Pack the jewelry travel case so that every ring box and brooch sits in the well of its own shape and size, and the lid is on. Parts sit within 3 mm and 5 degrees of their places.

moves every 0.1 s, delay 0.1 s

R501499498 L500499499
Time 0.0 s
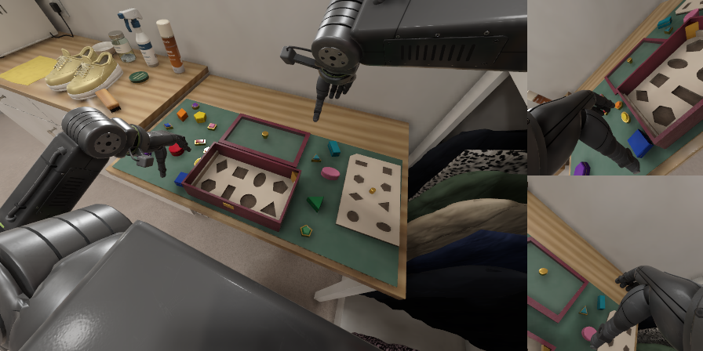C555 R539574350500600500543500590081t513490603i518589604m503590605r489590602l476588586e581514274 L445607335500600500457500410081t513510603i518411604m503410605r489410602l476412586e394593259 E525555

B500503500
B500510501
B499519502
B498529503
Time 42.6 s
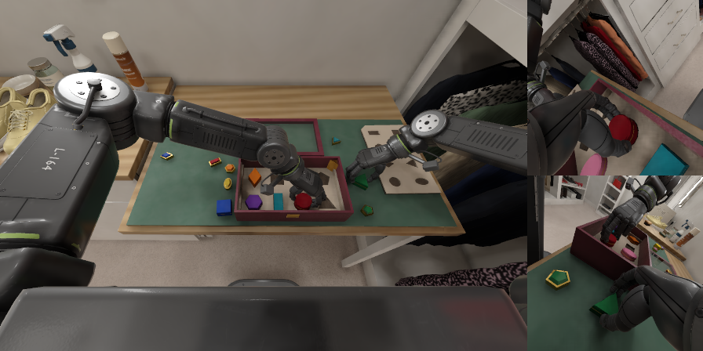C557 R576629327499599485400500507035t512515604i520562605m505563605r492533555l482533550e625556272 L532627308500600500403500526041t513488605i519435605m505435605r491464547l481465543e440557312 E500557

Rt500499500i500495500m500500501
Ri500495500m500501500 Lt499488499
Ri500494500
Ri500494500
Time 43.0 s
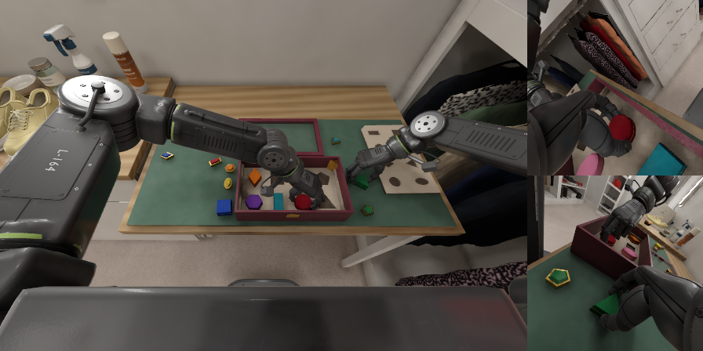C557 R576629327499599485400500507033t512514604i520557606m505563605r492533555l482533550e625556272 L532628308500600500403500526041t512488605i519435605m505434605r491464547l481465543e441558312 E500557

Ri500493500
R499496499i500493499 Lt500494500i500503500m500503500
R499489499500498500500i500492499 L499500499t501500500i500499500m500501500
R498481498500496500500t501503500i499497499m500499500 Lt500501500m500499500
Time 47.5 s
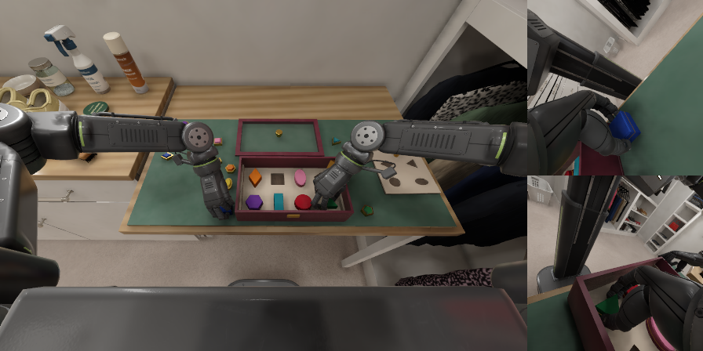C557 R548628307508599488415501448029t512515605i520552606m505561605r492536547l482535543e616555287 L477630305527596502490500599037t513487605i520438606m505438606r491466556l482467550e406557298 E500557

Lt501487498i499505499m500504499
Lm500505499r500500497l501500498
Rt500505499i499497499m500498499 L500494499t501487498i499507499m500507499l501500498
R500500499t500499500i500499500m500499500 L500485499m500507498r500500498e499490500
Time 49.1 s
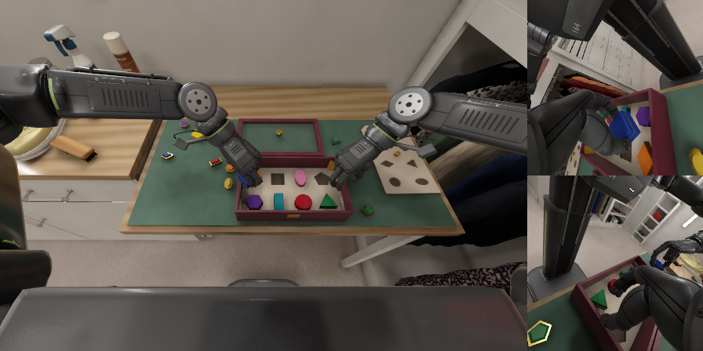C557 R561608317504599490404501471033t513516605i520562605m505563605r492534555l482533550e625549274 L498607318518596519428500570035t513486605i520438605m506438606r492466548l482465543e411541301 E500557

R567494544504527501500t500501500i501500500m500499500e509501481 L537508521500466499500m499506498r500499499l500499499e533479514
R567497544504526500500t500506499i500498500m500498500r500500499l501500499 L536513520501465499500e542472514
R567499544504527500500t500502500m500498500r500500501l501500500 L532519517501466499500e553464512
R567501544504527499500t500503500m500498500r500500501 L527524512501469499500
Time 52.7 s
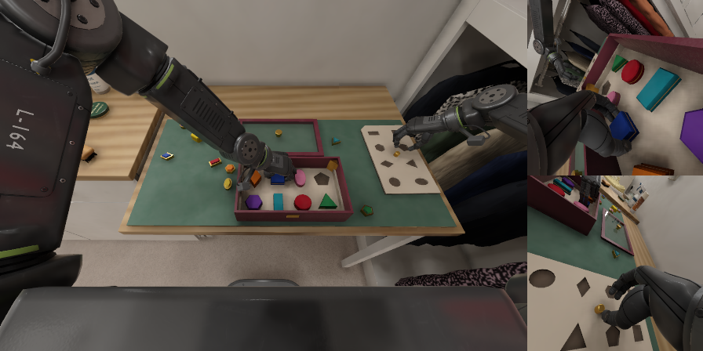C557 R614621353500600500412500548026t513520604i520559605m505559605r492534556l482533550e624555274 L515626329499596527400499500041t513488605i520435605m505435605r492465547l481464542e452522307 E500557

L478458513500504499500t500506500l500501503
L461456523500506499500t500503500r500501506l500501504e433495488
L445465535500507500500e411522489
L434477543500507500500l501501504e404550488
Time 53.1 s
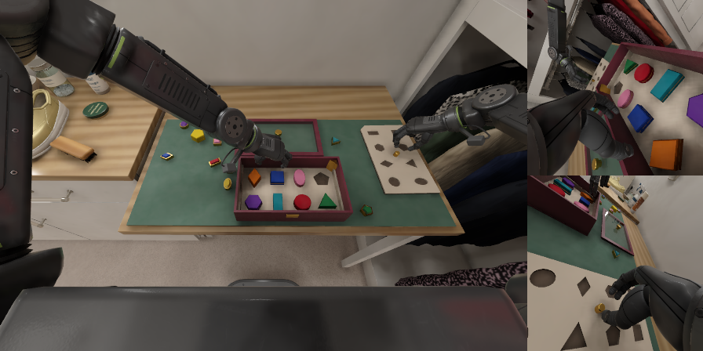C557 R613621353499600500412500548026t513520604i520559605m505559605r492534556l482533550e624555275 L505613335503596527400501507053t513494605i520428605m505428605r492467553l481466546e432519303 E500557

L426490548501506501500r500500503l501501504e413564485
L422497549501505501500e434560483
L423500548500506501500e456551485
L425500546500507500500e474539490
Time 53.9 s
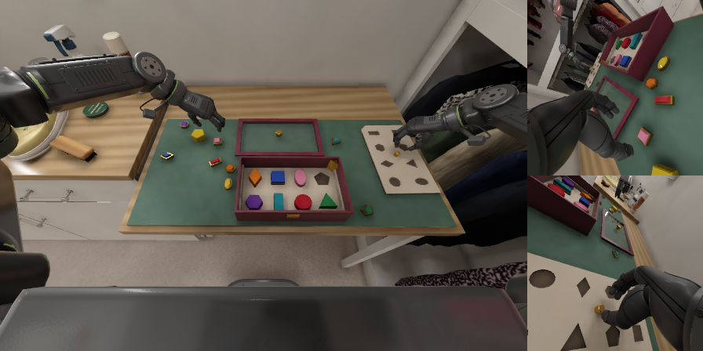C557 R614621353500600500412500548026t513520604i520559605m505559605r492534556l482533550e625555274 L457612367506596526403500523054t513494605i520428605m505428605r492467556l482467550e405549297 E500557

Re498497502 L461525525501504500500
L478526514501503500500
L491519505
hold
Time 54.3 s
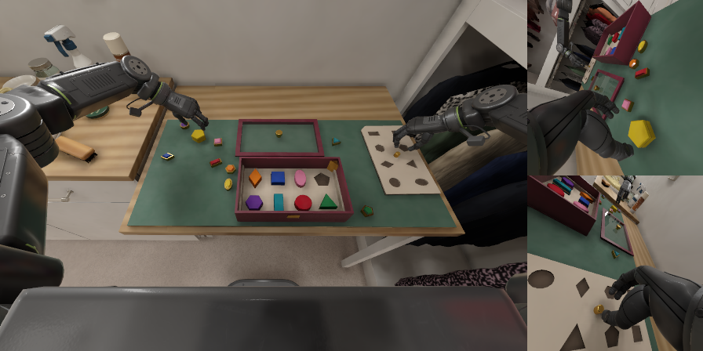C557 R614621353500600500412500548026t513520604i520559605m505559605r492534556l482533550e624555274 L446621373508596526404501527054t513494605i520428605m505428605r492467556l482467550e410558301 E500557

hold
hold
hold
hold
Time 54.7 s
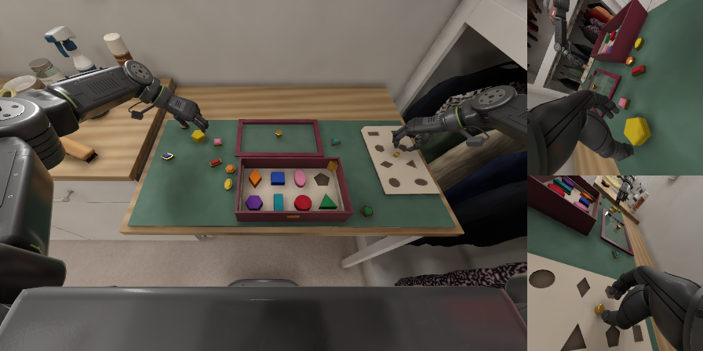C557 R614621353500600500412500548026t513520604i520559605m505559605r492534556l482533550e624555274 L447622374508596527404500527054t513494605i520428605m505428605r492467556l482467550e410558301 E500557

L500509499
L501519499t500499500i500503500m500503500
L501524499t500496500i500505500m500505500
L500522499i500505500m500505500
L500515499t500496500i500505500m500505500
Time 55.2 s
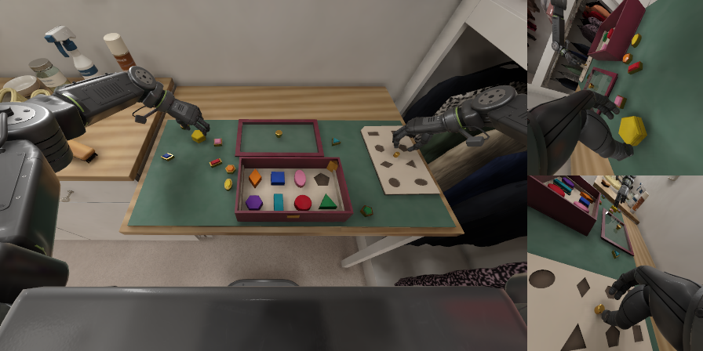C557 R614621353500600500412500548026t513520604i520559605m505559605r492534556l482533550e624555274 L447627374508596527404500527048t513492605i520432605m505431605r492467556l482467550e412562302 E500557

L499508498t500496500i500505500m500505500
Lt500496500i500505500m500505500
Lt500496500i500505500m500505500
L499500499t500501500i499500500m500505500
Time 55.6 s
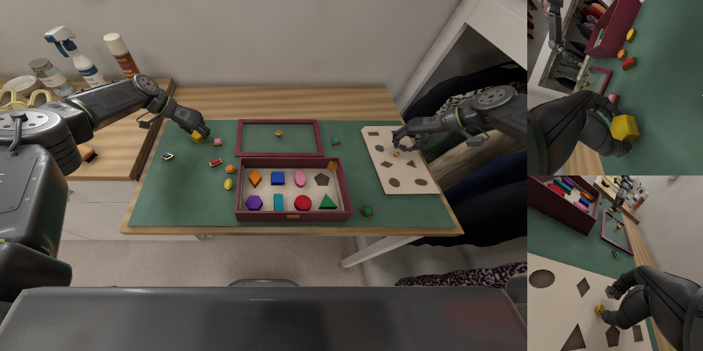C557 R614621353500600500412500548026t513520604i520559605m505559605r492534556l482533550e624555274 L447630374508596527404500527039t513488605i520436605m505437606r492467556l482467550e413564302 E500557

Lt500498500i499501500m500501500
Lt501492499i499503499m500502499r500500499l500500499
Lt501489498i500505499r500500497l500500498
Lm500503499
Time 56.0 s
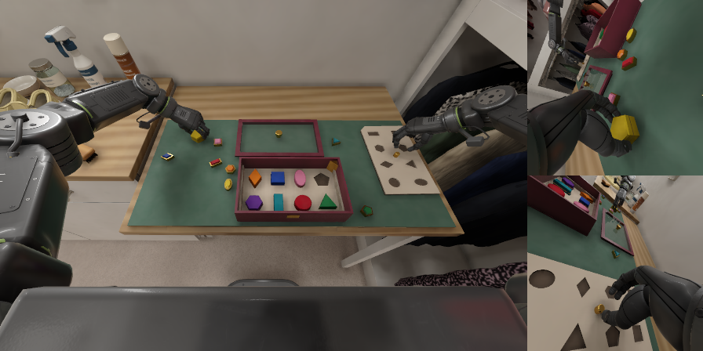C557 R614621353500600500412500548026t513520604i520559605m505559605r492534556l482533550e624555274 L447631374508596527404500527037t513488605i520437605m505438605r492467554l482467549e413564302 E500557

Li500506500m500505499r500500497l501500498
Lt500491499i499506499l501500498
L499500498r500500498
L499500498
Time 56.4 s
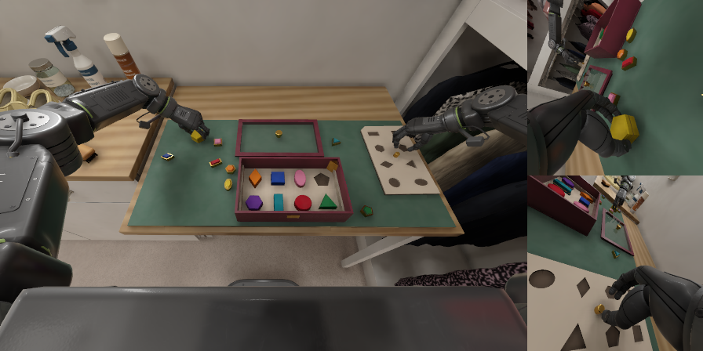C557 R614621353500600500412500548026t513520604i520559605m505559605r492534556l482533550e624555274 L447631374508596527404500527037t513488604i520438605m505439605r492467551l483467547e413564302 E500557

Lt500489499r500500498l500500498
Lr500500498
Lr500500498l500500498
Lr500499498
L500491498500501500500
L501477498500502500500
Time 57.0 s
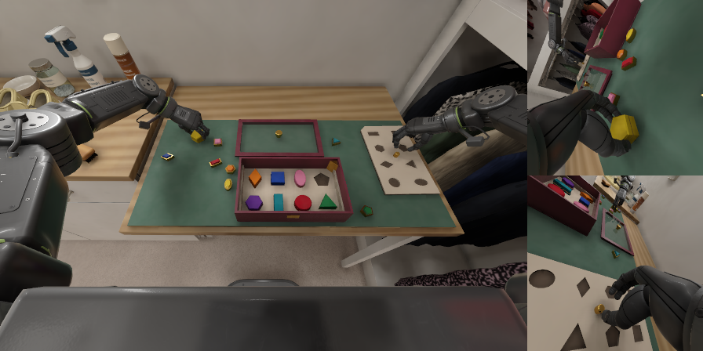C557 R614621353500600500412500548026t513520604i520559605m505559605r492534556l482533550e624555274 L447631374508596527404500527037t512487604i520438605m505439605r492466548l482467544e413564302 E500557

L508458495500505500500
L519443490500508500500
Re499500503 L535440482500511500500r499499499l500499499e496467499
L551448475500512500500t501488498m500505498e500469501
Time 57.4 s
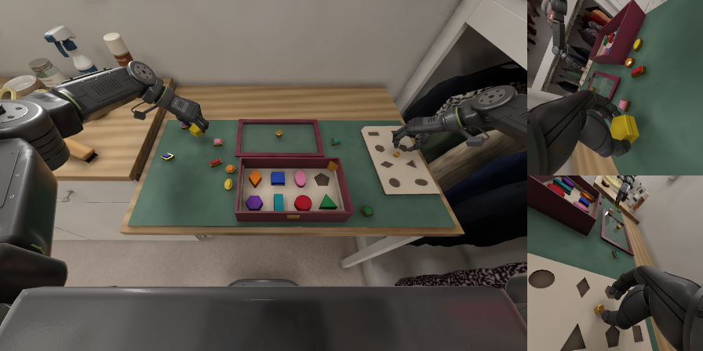C557 R614621353500600500412500548026t513520604i520559605m505559605r492534556l482533550e625555274 L451617372509596526406500533037t512487604i520438605m505439605r492466548l482467544e410555301 E500557

L565464469499513500500t501487498i500506499m500506498e507476503
L573479465499513500500i500507499r500499500l500499499e515484509
L576490463499513499500e520489511
L578495463500513499500
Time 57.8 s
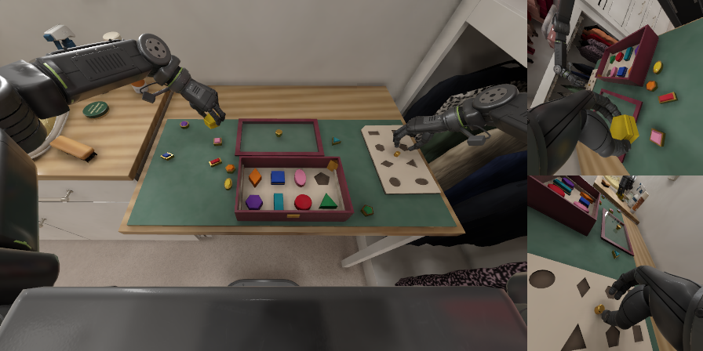C557 R614621353500600500412500548026t513520604i520559605m505559605r492534556l482533550e624554275 L472604363512596525411499546036t512487604i521438605m505439605r492465547l482465543e413547302 E500557

L578498463500513499500
L578499462500513499500e538498518
L578500462499513499500e544498518
L578500462500513499500e548500517
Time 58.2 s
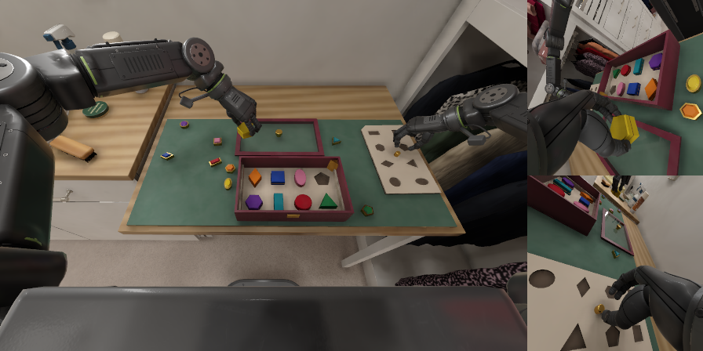C557 R614621353500600500412500548026t513520604i520559605m505559605r492534556l482533550e624554274 L499604351516596523419499559036t512487604i521438605m505439605r492464547l482465543e424545308 E500557

L578501463500513499500e555501516
L578502463500513499500e559502513
L577506463500513499500e563507510
L576513463500513499500e566514506
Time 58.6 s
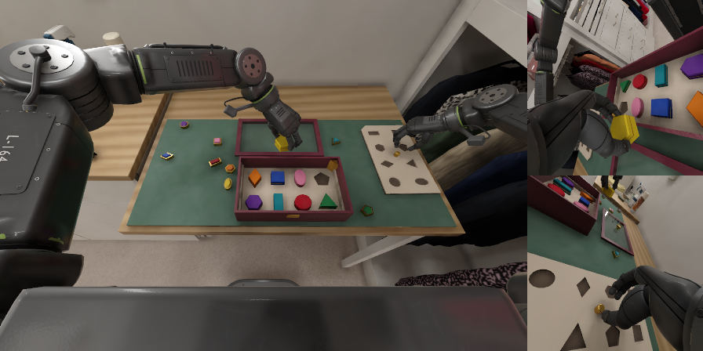C557 R614621353500600500412500548026t513520604i520559605m505559605r492534556l482533550e624554274 L525604339519596520429500571036t512487604i521438605m505439605r492464547l482465543e443545312 E500557

L566525468500512499500e562522502
Re498500504 L549539476500510499500e550535499
L530545484501507499500e533545497
L514543491e518544496
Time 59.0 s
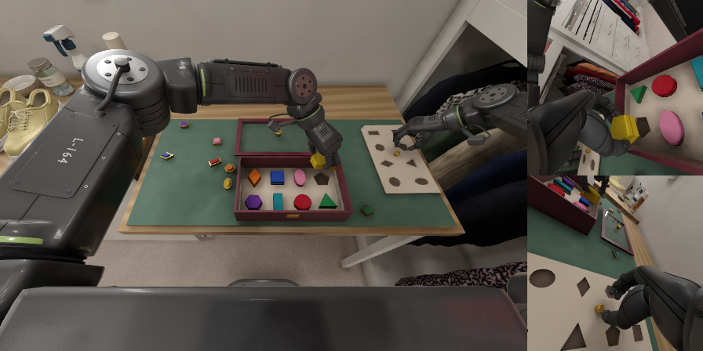C557 R613621353500600500412500548026t513520604i520559605m505559605r492534556l482533550e624554275 L546614330521596516439500579036t512487604i521438605m505439605r492464547l482465543e460555313 E500557

L504533496e509536496
L500520498e504524497
L499510498
hold
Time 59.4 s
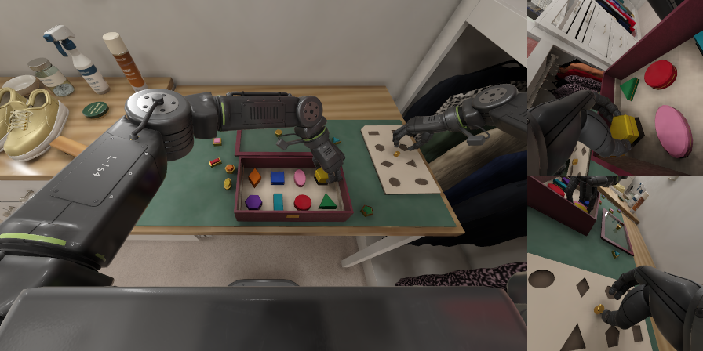C557 R613621353500600500412500548026t513520604i520559605m505559605r492534556l482533550e624554274 L548624328522596517441500581036t512487604i521438605m505439605r492464547l482465543e461564312 E500557

hold
hold
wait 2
R500509499 L500500499499499502500
R500518499t500502500i500498500m500498500 L501501499497498503500e510505498
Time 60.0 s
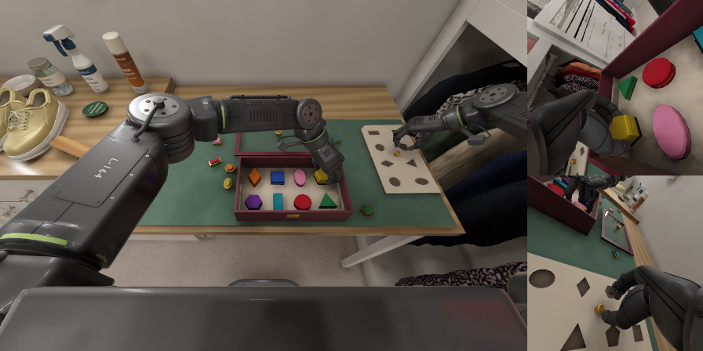C557 R614621353500600500412500548026t513520604i520559605m505559605r492534556l482533550e624554275 L548625328522596517441500581036t512487604i521438605m505439605r492464547l482465543e462564312 E500557

R500524499t500504500i500496500m500496500 L501503499t502487498i498507499
R500522499500501499500t500504500m500496500 L500505498e505512497
R499515498t500504500i500496500m500496500 L499507498e505513498
R499507498t500503500i500496500m500496500 L499508498e503513497
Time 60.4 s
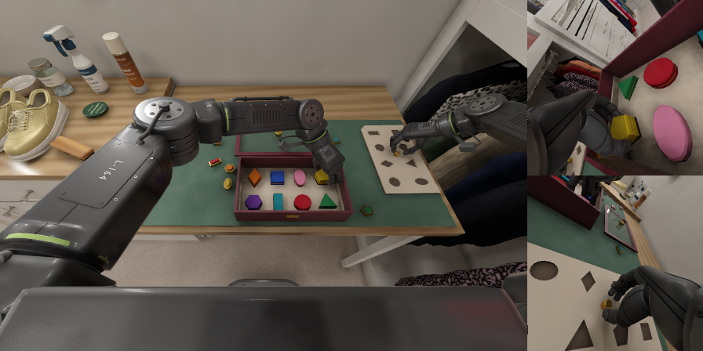C557 R614629353500600500412500548018t513524604i520555605m505555605r492534556l482533550e622558277 L549626328520597514440500580036t513487604i520438605m505439605r492464547l482465543e463567311 E500557

Rt500503500i500496500m500496500 Le504510498
Rt500503500i500496500m500495500
R499499499t500504500i500496500m500495500
Ri500501500m500501500
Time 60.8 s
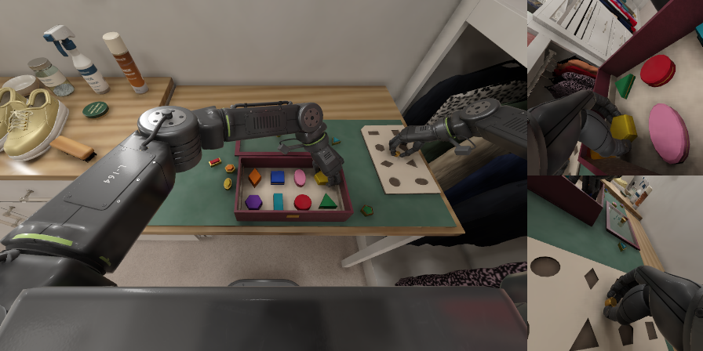C557 R614630353500600500412500548011t513528604i520551605m505551605r492534556l482533550e623558277 L549628328520597514440500580036t513487604i520438605m505439605r492464547l482465543e463570311 E500557

Rt500501500i500499500m500499500
Rt500505498i499497499m500496498r500500499l500500499
Rt501509496i499494498m500493497r500500497l500500498 L499500499t500493499i500504499m500503499
Rt501511496i499494498l501500498 Lt500499500i500499500m500500501
Rr500500497l501500498 Lt500501500m500499500e501506498
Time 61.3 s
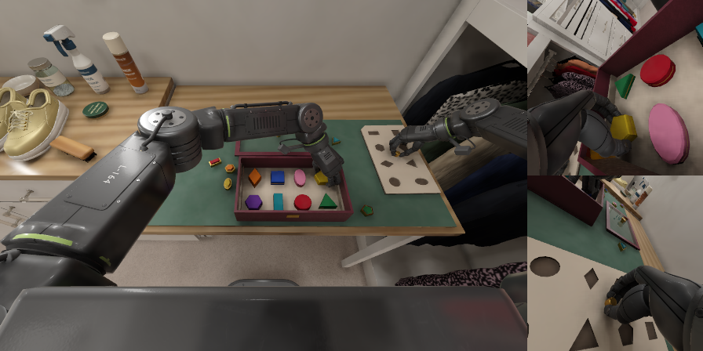C557 R614630353500600500412500548008t513529604i520550605m506550605r492534554l482533549e623558277 L549628328520597514440500580037t513488604i520438605m505439605r492464547l482465543e463570310 E500557

Rl501500498 Lt500501500i500498500m500498500
R499491499r500500498l500500498 Lt500502500i500498500m500498499
R499477499500501500500r500500498l500500498 L499498499t500502500i500497500m500497500e503504499
R495461498501507501500 L498490499500499501500t500503500i500495500m500494500r500500501l500501503
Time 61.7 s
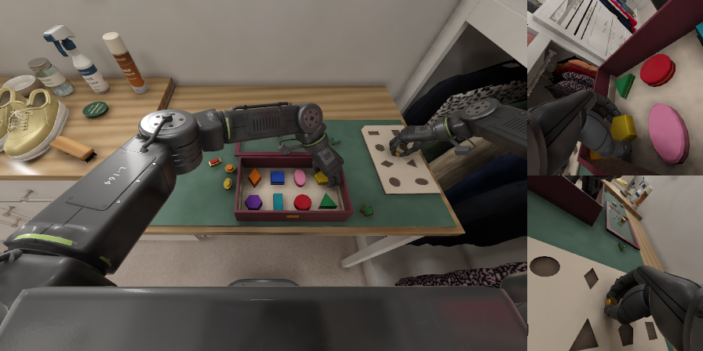C557 R614629353500600500412500548008t513529604i520550605m506550605r492534551l483533546e623557276 L549628328520597514440500580042t513490604i520435605m505437605r492464547l482465543e463571310 E500557

R489449497501514501500r500500498l500500498 L498478498500498501500t500501500m500494500r500502505
R479447496501521501500 L491464501499493501500m501496500l500502505
R467452494501525501500 L479453507498488502500t500499500r500501503l500500503
R455461493501526502500t501510497r500501498l500501499 L463455516497483502500r500500502l500500502
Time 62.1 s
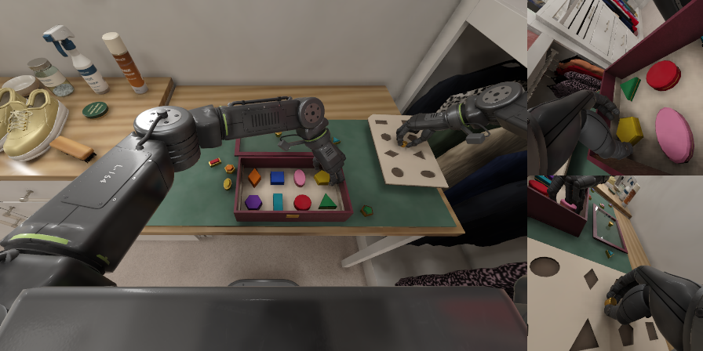C557 R610613352500600500422500563008t513529604i520550605m506550605r492534549l482533544e628550266 L547621329518597515436500577048t513492604i520431605m505431605r492466552l482467547e458566312 E500557

R446472492501527502500 L447468525496480503500r500500502l500500501e452478504
R442481490501527502500 L435482530495479503500t500499500i500501500m500501500r500500503l501501502e445486499
R440489488501527502500 L430492532495478502500t500494500i500503500m500502500r500500502e444492495
R439494485502527502500 L428497532495478502500t500497500i500502500e445494491
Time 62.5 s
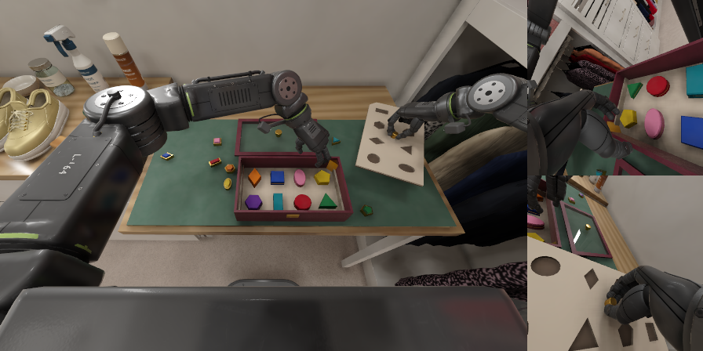C557 R593605350500600501445499584008t513529604i520550605m506550605r492535548l482534544e630548261 L530610337511598514420501560047t513490604i520431605m505431605r492466554l482467549e440561312 E500557

R439496483502527502500r499501499l500501499 L428499532495479502500
R439497481502527502500 L427499533495479502500t500494500i499504500m500504500r500500499
R439498479502527502500e487489530 L428499533495479502500t500499500i500501500m500501500r500500501
R439498477503527502500 L427500533495478502500t500495500i500503500m500503500r500499500
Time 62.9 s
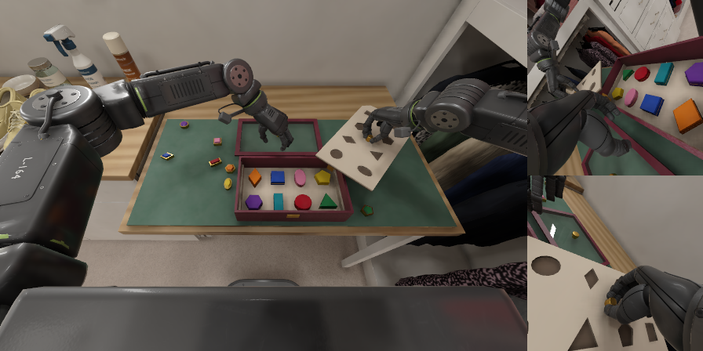C557 R573604344499600503474497596008t513529604i520550605m506550605r491535547l482535543e628545266 L506610348506599510407502538038t513485605i520435605m505435605r492466555l482467550e424560308 E500557

R440498475503527502500 L427500533495478501500t499502500i501500500m499500500r500500501
R441498473503527502500 L428501533495478501500m499500500e473500486
R441499470502526501500e453484562 L429504532495479500500m500499500e478500490
R440500468501526501500e431460567 L437512529495480500500t500501500i499500500e485503492
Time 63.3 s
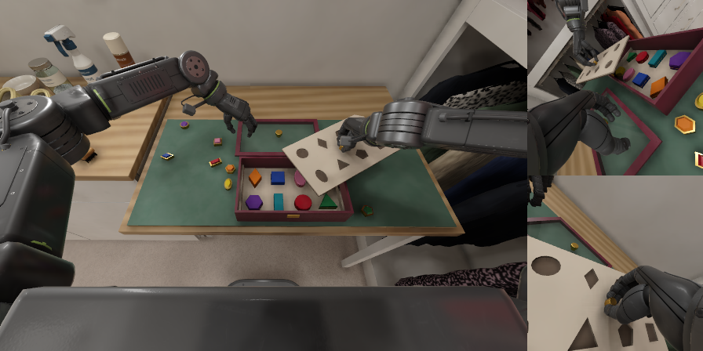C557 R553604336499600506505494600008t513529604i520550605m506550605r491535547l482535543e618542283 L481610360504600505401503513038t512486605i521435605m505435605r492466556l482467550e414560303 E500557

R442501467501525500500e405435563 L449522522496483500500
R447502468501525499500e389427550 L466529515497486500500
R454503470501523499500e388438532 L481530507498490500500
R464506474501520499500e402459517 L492523502499493501500
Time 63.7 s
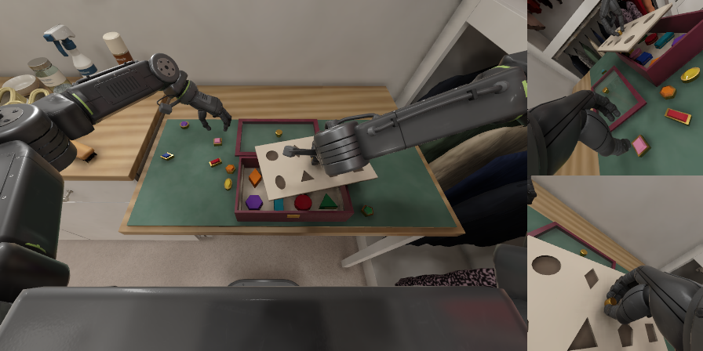C558 R534605325500600508533493594008t513529604i520550605m506550605r491535547l482535543e585521301 L465618367504600500400504493039t512486605i520435605m505435605r492466556l482467550e412563301 E500557

R474508480501516499500e423476508 L498513499
R484509487500511500500e446487502 L501505499
R492507493e467492499
R498504497
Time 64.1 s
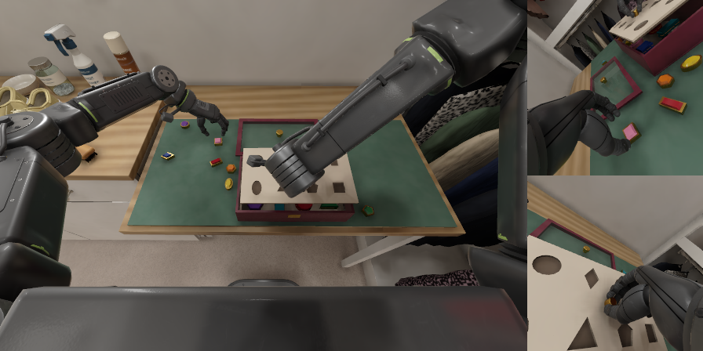C557 R525608319503600509549491587008t513529604i520550605m506550605r491535547l482535543e564514303 L464623368503600500401503488039t512486605i519435605m505435605r492466556l482467550e412565301 E500557

hold
R501500499
hold
hold
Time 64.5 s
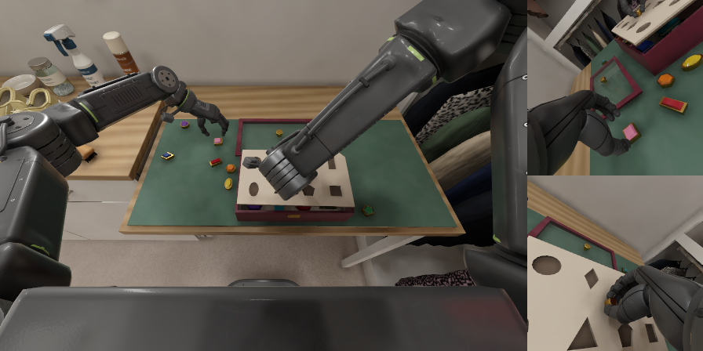C557 R524609319502600508550492586008t513529604i520550605m506550605r491535547l482535543e563513303 L464623368503600500401503488039t512486605i519435605m505435605r492466556l482467550e412565301 E500557

R501499499500501499500
hold
L502499499
hold
hold
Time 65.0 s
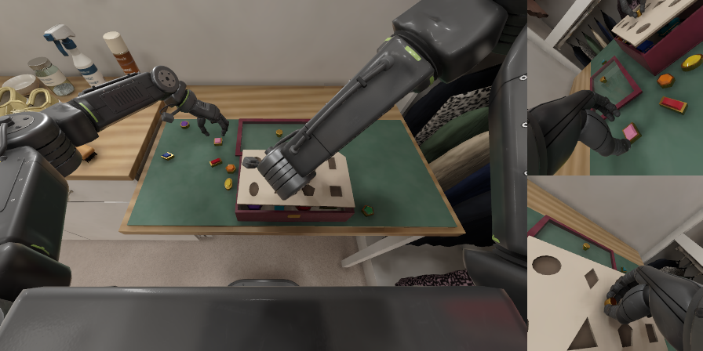C557 R524609319503600508550491586008t513529604i520550605m506550605r491535547l482535543e562513303 L464623368503600500401503489039t512486605i519435605m505435605r492466556l482467550e412565301 E500557

hold
hold
R501503500502498500500 L501508498
R500507500502496500500 L502518498t500497500i500503500m500503500
R499509500 L502524499t500495500i500505500m500505500
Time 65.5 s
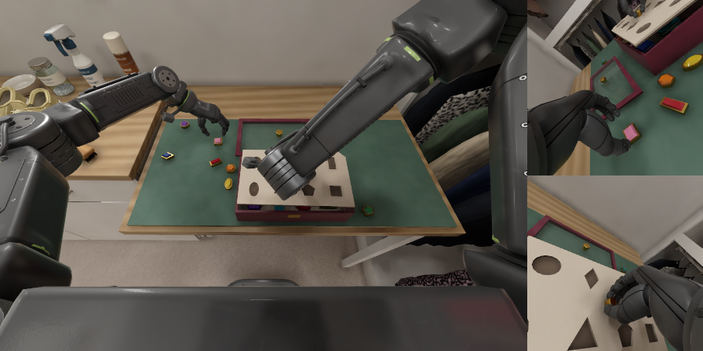C557 R524609319503600509549490587008t513529604i520550605m506550605r491535547l482535543e562514304 L464624368503600500401503488039t512486605i519435605m505435605r492466556l482467550e413566301 E500557

R498507500501498500500 L502522499t500495500i500505500m500505500
R498505500 L501515499t500495500i500505500m500505500
R498504499501500501500 Lt500496500i500505500m500505500
R499503497501500502500 L500502498t500496500i500505500m500505500
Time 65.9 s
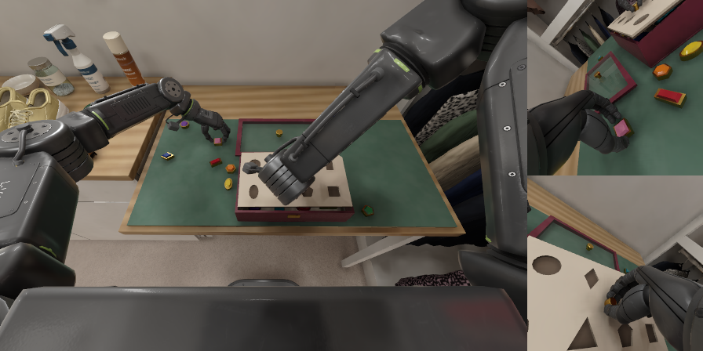C558 R524612319503599510547490588008t513529604i520550605m506550605r491535547l482535543e560516305 L465631368503600500401503489027t513481605i519442605m505441605r492466556l482467550e414569301 E500557

R500503496500500503500 Lt500501500i500501500m500505500
R500502495 Lt500497499i500502499m500501499
R500502494499500502500 Lt501491498i500503499m500502499r500500499l500500499
R500504495496500501500t500508497i499494498m499493497r500501500 Lt501486497i500505499m500504498r500500497l500500498
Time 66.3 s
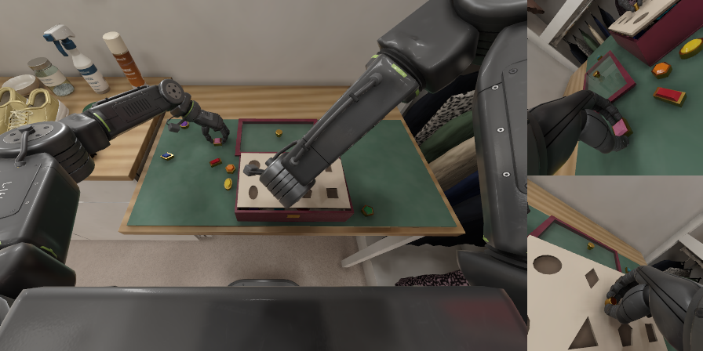C558 R523613319501599510547491588008t513530604i520550605m506550605r491535547l482535543e561517305 L465632368503600500401503489025t512481605i520444605m505444605r492466556l482467550e414569301 E500557

R499507497493500501500 Li499506499
R499510499493499500500e503505502 Lm500505498r500500498l501500498
R500511501495500500500e501506503 Li499507498m500506498r500500498l501499498
R501508501497500500500 Lr500500498
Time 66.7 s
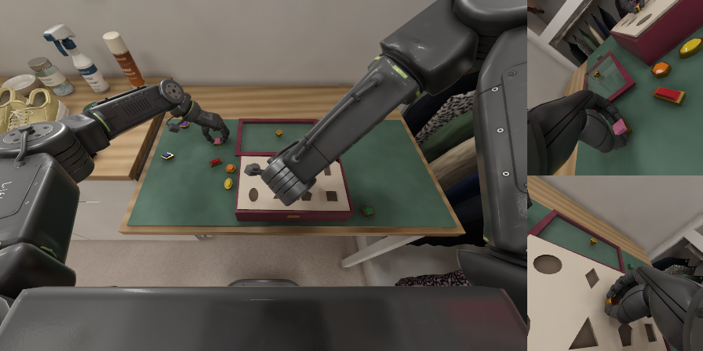C557 R523616318500600504547497588007t513530604i520550605m505550605r491536547l482535543e562519306 L465631368503600500401503489023t512479604i519444606m505444605r492466553l482467547e414569301 E500557

Lr500500498l500500498
hold
Lr500500498l500500498
hold
